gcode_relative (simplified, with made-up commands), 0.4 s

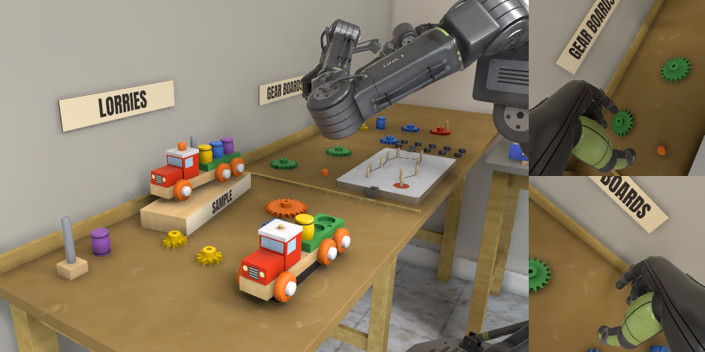R 578 -136 949, -1 1 -100, 94 33 0, 39, tips 15 10 124, 15 84 125, 6 43 74, -10 40 66, -21 39 60. L 468 181 972, 0 0 -100, -95 32 0, 36, tips 15 -11 124, 15 -82 125, 7 -43 74, -10 -40 66, -22 -39 60. Base. Camera -389 1134 1244, 71 -62 -34, -66 -75 1

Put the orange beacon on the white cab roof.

T1 G91 G1 X0.0 Y0.9 Z0.1 A0.0 B0.0 C0.0 S38.8
T2 G91 G1 X-0.1 Y1.2 Z-0.2 A0.0 B0.0 C0.0 S36.6
M100 (base) 2.9 -15.1 -2.2
